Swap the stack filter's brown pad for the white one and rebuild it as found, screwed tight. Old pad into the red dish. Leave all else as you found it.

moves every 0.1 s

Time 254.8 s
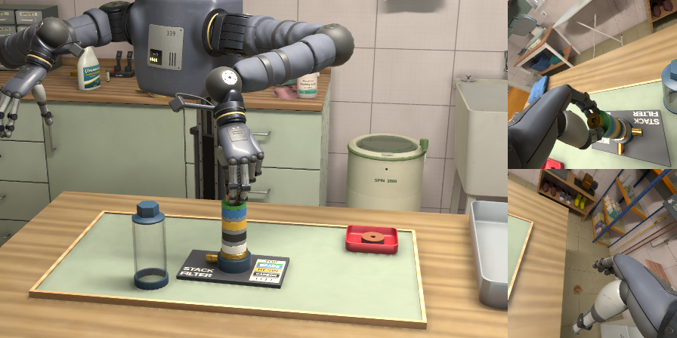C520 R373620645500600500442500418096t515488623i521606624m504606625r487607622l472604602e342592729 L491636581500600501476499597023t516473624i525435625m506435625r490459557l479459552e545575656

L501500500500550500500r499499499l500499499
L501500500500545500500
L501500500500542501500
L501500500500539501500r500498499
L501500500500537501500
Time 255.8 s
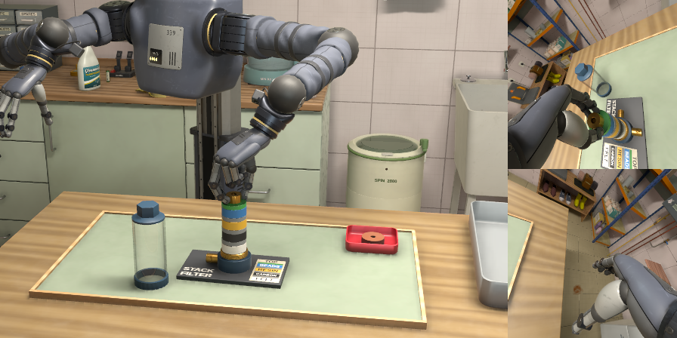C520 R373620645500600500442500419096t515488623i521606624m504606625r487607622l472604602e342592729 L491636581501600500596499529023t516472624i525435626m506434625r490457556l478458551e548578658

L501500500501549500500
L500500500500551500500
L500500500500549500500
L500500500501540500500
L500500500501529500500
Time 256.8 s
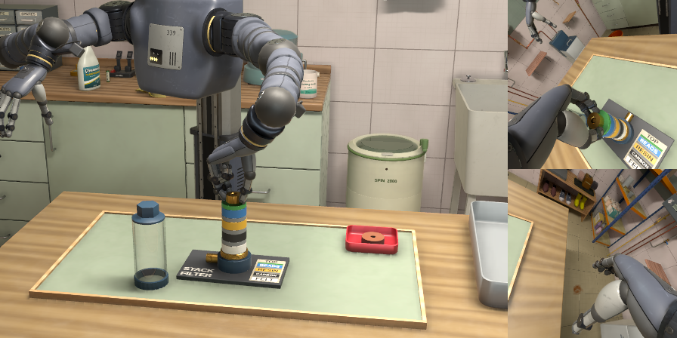C520 R373620645500600500442500419096t515488623i521606624m504606625r487607622l472604602e342592729 L491636581500600500581500441023t516472624i525435626m506434625r490457556l478458551e514581640

L500500501500499499500t500497499i499502499m500502499
Lt500501500i500499500m500499500
L501499500500499500500t500502500i500498500m500497500
Re500501500 L501500500500490500500t500503500i500497500m500496500e515495505
L500500500500478500500t500504500i500495500m500496500
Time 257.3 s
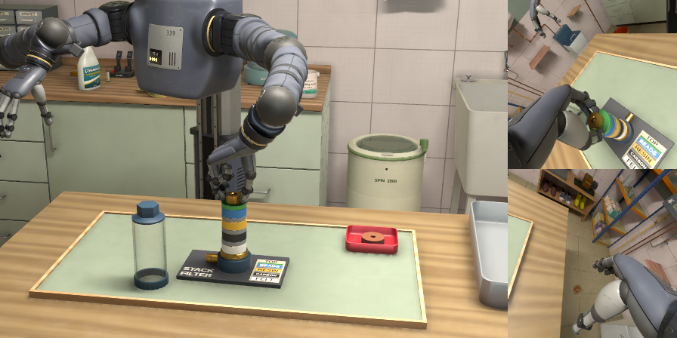C520 R373620645500600500442500419096t515488623i521606624m504606625r487607622l472604602e342592729 L491636581501600500587499451030t516476624i524432625m506431625r490457556l478458551e518580641

L501500501500464500500t500505500i500493500m500495500r500501502l500500503
L501499501500454501500t499504500r500502506l500501504
L501499501499450501500i499496500r500501504l501502506
L500499501499449500500i499500500r500501506l500501503
L498499500499453500500r500501505l500500502
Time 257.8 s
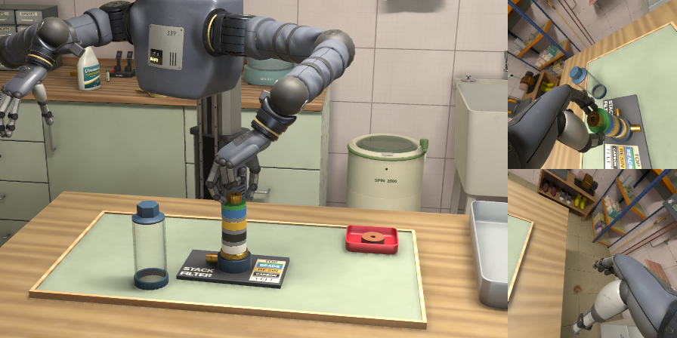C520 R373620645500600500442500418096t515488623i521606624m504606625r487607622l472604602e342592729 L491636581501600500594499533039t515480624i524426626m506427625r490459562l478460557e545578656

L498499500499458501500l500500502
L499500500500461501500
L500500500500461501500r500500501
L500500501500461500500
L500499501500461500500l501501501
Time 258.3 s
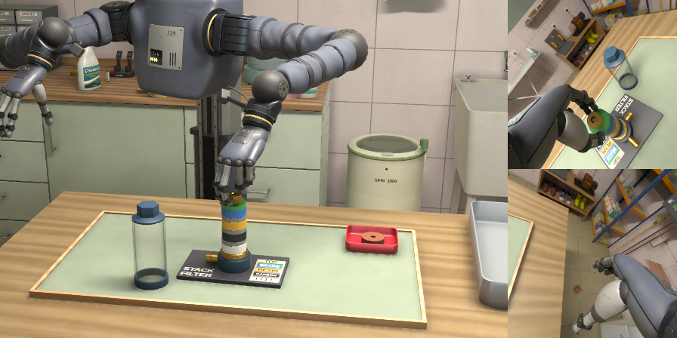C520 R373620645500600500442500419096t515488623i521606624m504606625r487607622l472604602e342592729 L491636582500600501549499587039t515480624i523426626m506426625r490460566l478460558e553579664

Re499500500 L499499499499460500500e497495496
L499500499499459500500
L500499499500455500500
L501500500501450500500
L500500499500447500500
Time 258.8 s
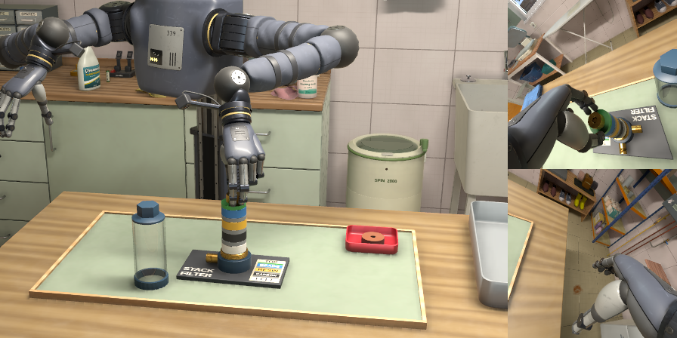C520 R373620645500600500442500419096t515488623i521606624m504606625r487607622l472604602e342592729 L491636581499600500469499595039t515480624i523426626m506426625r490460566l479461559e547577658

L499500499500446499500e460489471
L499500500500446499500
L499499500500446499500
L500501501501446500500e453497477
L500501501501446500500
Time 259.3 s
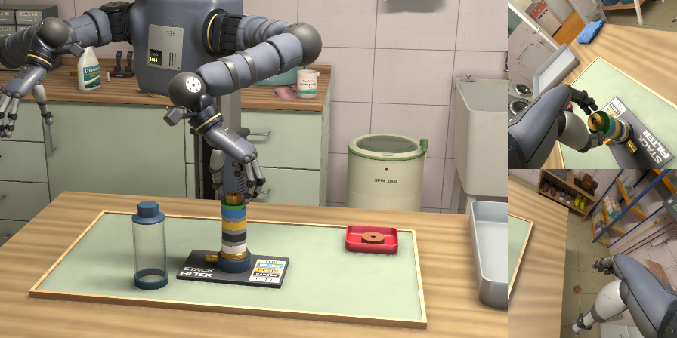C520 R373620645500600500442500419096t515488623i521606624m504606625r487607622l472604602e342592729 L491636581500600499403500526039t515480624i523426626m506426625r490460566l479461559e526573644

L500500500501446500500
L499500500501447500500
L499500501500454500500
L500500501500464500500t500499500i500501500e470506494
L501500501500478500500t500495500i500506500m500504501
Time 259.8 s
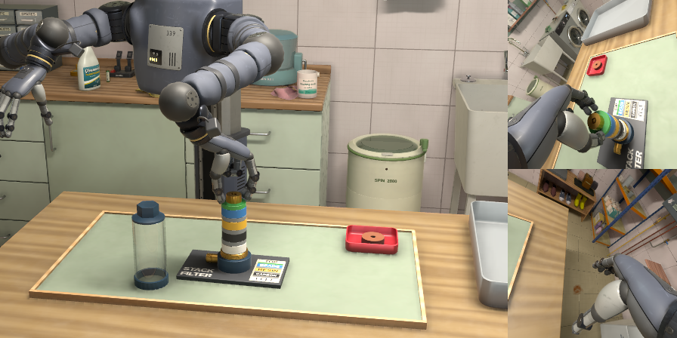C520 R373620645500600500442500419096t515488623i521606624m504606625r487607622l472604602e342592729 L491636581500600500415500447038t515480624i523427626m506427625r490460566l479461559e505577638

L501500500500491500500
L500500500500498500500t500495500i500506500m500505500
Lt500496500i500506500m500506500
L500500500t500495500i500506500m500506500
Lt500501500i500506500m500505500
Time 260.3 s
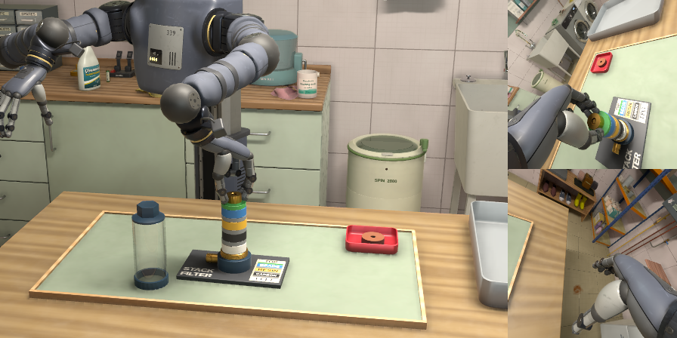C520 R373620645500600500442500419096t515488623i521606624m504606625r487607622l472604602e342592729 L491636581500600500418500443025t515475625i524435626m506434626r490460566l479461559e503578638

L500500500500508500500t500496499i500503499m500502499
L500500500500518500500t501489497i499505498m500504498r500500498l500500498
L500500500500532500500t501482495i499507497m500506497r500500497e526489505
L500500500500544500500t501482495i499508497m500507497l501500497
L500499500500551500500i499509497r500500497
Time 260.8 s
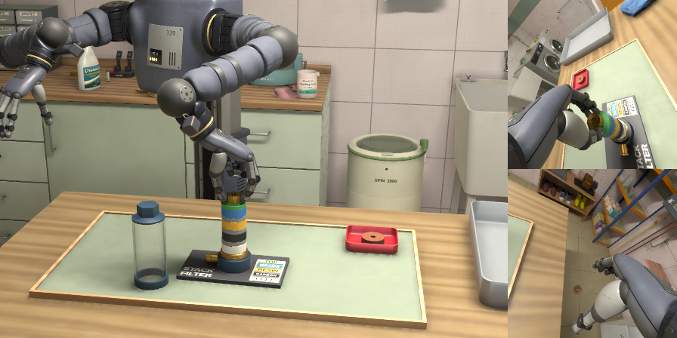C520 R373620645500600500442500419096t515488623i521606624m504606625r487607622l472604602e342592729 L491636581500600500400500494023t516473624i524436625m506435625r490460563l479461557e513574640

L501499500500553500500r500500497l501499498e542492514
L501500500500553500500m500507497l500500498
L500499501500553500500r500500497l500500498
L500499501500553501500
L501500500500553501500r500499497l500499498e544506527
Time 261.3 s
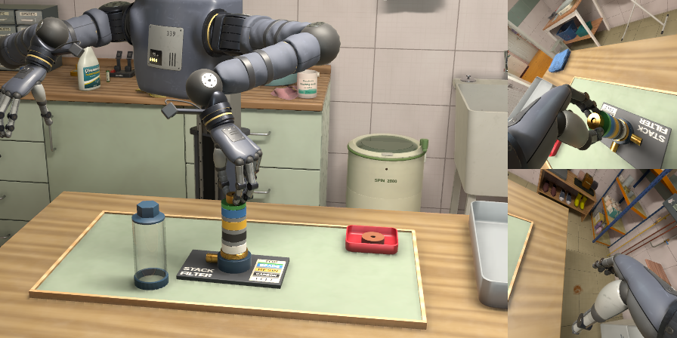C520 R373620645500600500442500418096t515488623i521606624m504606625r487607622l472604602e342592729 L491636581500600500440500580023t516473624i524436625m506435625r490460559l479461554e536574650

L501499501500554500500
L500500501500554500500
L500500500500550501500t500484496r499499498l500499498
L501500501500545501500
L501500501500541501500
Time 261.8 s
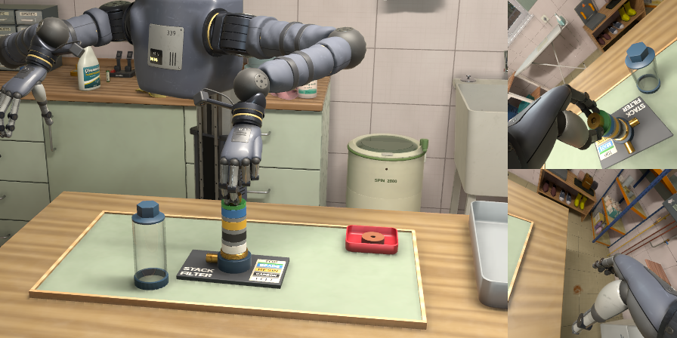C520 R373620645500600500442500419096t515488623i521606624m504606625r487607622l472604602e342592729 L491636581501600500527500596023t516472624i524435625m506434625r490458556l478459551e552578662

L501500500500539500500r500498499l500499500
L501500500501538500500
L501500500501537501500
L501500500501537501500
L501500500501537500500e485495486
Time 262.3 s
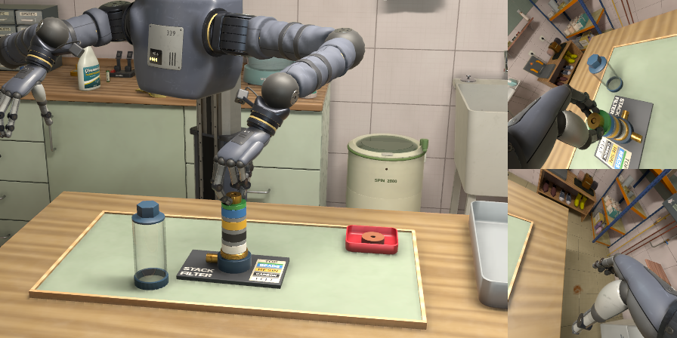C520 R373620645500600500442500419096t515488623i521606624m504606625r487607622l472604602e342592729 L491636581501600500583499556023t516472624i524435625m506434625r490457556l478458551e552579662

L501500500501540500500
L501500500501545501500
L501500500501549501500
L501500500501551500500
L500500500501549500500
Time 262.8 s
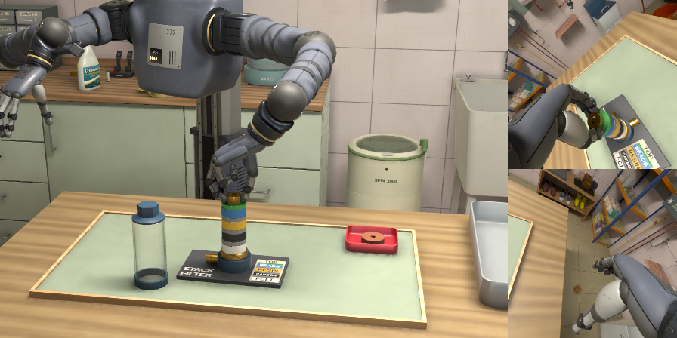C520 R373620645500600500442500419096t515488623i521606624m504606625r487607622l472604602e342592729 L491636581500600499596499474023t516472624i524435625m506434625r490457556l478458551e534578648

L500500500501541500500
L500500500501529500500
L500500501501515500500
hold
hold
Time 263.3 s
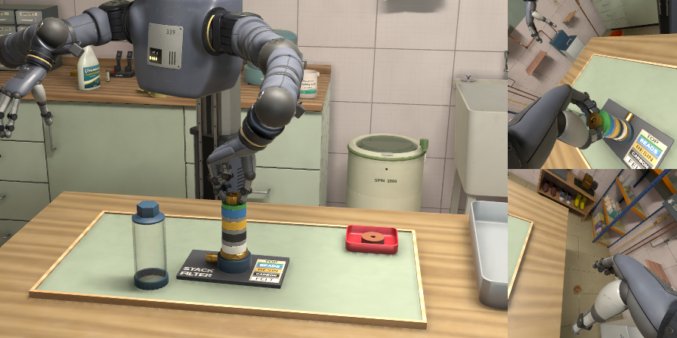C520 R373620645500600500442500418096t515488623i521606624m504606625r487607622l472604602e342592729 L491636581500600500581500442023t516472624i524435625m506434625r490457556l478458551e515581640

Lt499489497i498508498m500507498
Lt500496499i499503499m500502499
Lt500501500i500499500m500499500
L501500500500499500500t501502500i501498500m500498500
L501500500500490500500t501503500i500496500m500497500
Re500500499 L500500500500478500500t500504500i500496500m500496500e538493513
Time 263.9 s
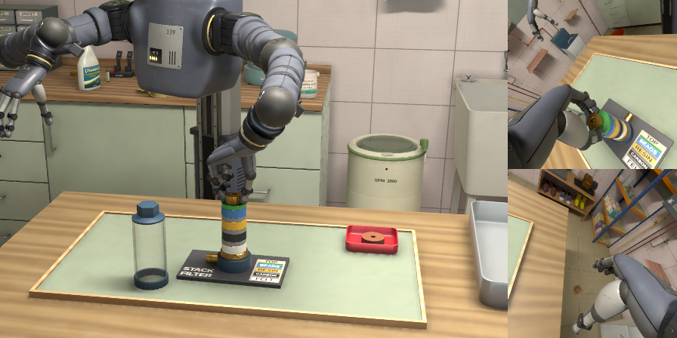C520 R373620645500600500442500419096t515488623i521606624m504606625r487607622l472604602e342592729 L491636581500600500585500447028t516475624i525433625m506432625r490457556l478458551e517581641

L501500500500464500500t499505500i500492500m500493500r500502504l501502503
L501500501500454500500i500494500r500501503l500501503
L500500500499449500500i499494500r500502507l500501504
L499500500499449501500i499499500r500501504l500501502
L499500500499453501500i500501500r500500504l501502504
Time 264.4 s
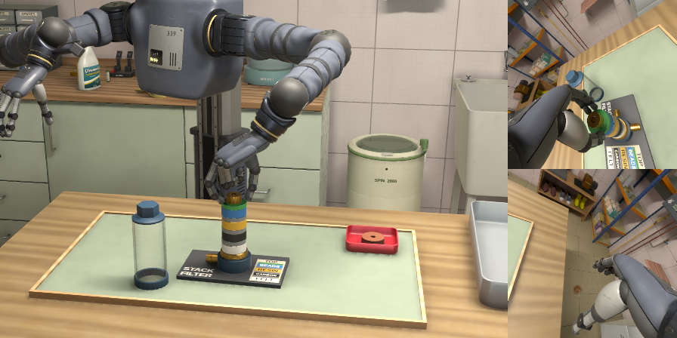C520 R373620645500600500442500418096t515488623i521606624m504606625r487607622l472604602e342592729 L491636581501600501597499524040t515480624i524425625m506425625r490459562l478460555e545579656

L499499500499458500500r500500502l501501504
L499499500500461500500i500501500m500501500r500500502l501501503
L500500501500462501500r500500502
L500500500500462501500r500500502l500500501
L500499500500462500500r500501501
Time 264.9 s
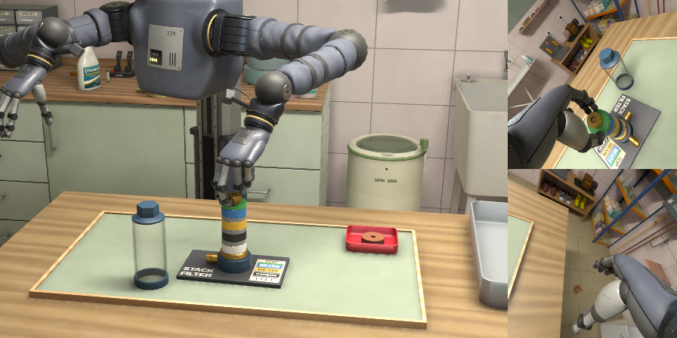C520 R373620645500600500442500419096t515488623i521606624m504606625r487607622l472604602e342592729 L491637581500600501556499583039t515480624i524426625m506426625r490459565l479461559e554580664

L500499499500461500500e497496498
L499500499499459500500
L499500500500456499500
Re500501500 L500500500500451499500e476491479
L500499499500447500500
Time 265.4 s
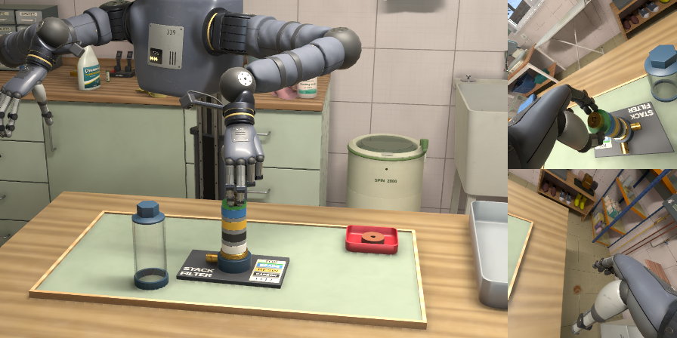C520 R373620645500600500442500419096t515488623i521606624m504606625r487607622l472604602e342591729 L491637582500600501481499598039t515480624i524426625m506426625r490460566l479461560e548577658

L500499499500446500500
L500501500500446499500e457491472
L500500500500446499500
L500499500501446499500
L499500501501446500500
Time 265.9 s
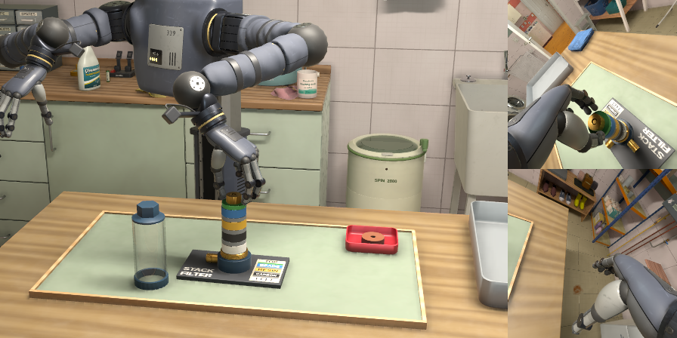C520 R373620645500600500442500419096t515488623i521606624m504606625r487607622l472604602e342592729 L491636581500600499407500538039t515480624i524426625m506426625r490460566l479461560e526574645

L499501501501446500500e454505483
L500501500501446500500
L500500500500452500500
L500500501500463500500e468506493
L500499501500477500500t500495500i500504500m500505500
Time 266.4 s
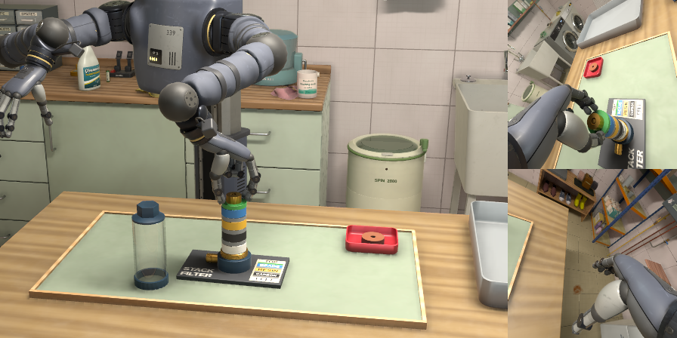C520 R373620645500600500442500419096t515488623i521606624m504606625r487607622l472604602e342592729 L491637581500600500413500451039t515480624i524426625m506426625r490460566l479461560e505577638

L500498500500490500500
L501500501500497500500i500505500m500505500
Lt500496500i500505500m500505500
L500500500t500501500m500505500
Li500505500m500505500
